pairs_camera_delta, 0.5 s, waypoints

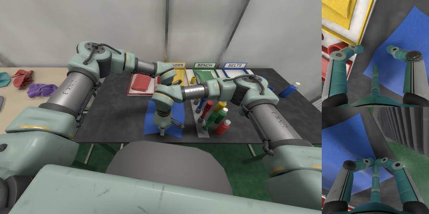R 10 122 568, -1 68 74, -90 31 -30, 1, tips 0 -12 144, 6 3 142, -5 4 142. L 32 -60 709, 2 42 91, 82 51 -25, 62, tips 0 39 147, 34 -19 147, -34 -20 146. Base. Head 8 52. Camera 1384, 0 -61 -79

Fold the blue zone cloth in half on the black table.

R: position x=+0 y=+0 z=+0 grip=+4 thumb thumb_x=+0 thumb_y=+16 thumb_z=-9 index index_x=-17 index_y=-10 index_z=-12 middle middle_x=+16 middle_y=-11 middle_z=-13 | L: position x=+1 y=+11 z=+16 rotation rx=-2.1 ry=-0.2 rz=+0.5 grip=-1 thumb thumb_x=+0 thumb_y=-1 thumb_z=+0 index index_x=-1 index_y=+1 index_z=+0 middle middle_x=+1 middle_y=+0 middle_z=+0 | base forward=+0 left=+0 turn_left=+0.0
